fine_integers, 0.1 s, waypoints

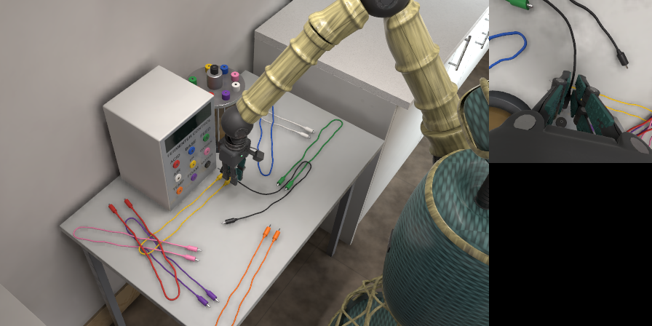R 673 -114 78, 6 -1 -100, 33 94 1, 12. Base. Camera 357 805 1283, 19 -62 -76, -95 -31 2
67337,-11360,7820,5142,30382,-21,1223,0,0,0

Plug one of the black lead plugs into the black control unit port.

68462,-11774,7757,4708,30453,-21,35,1,0,8
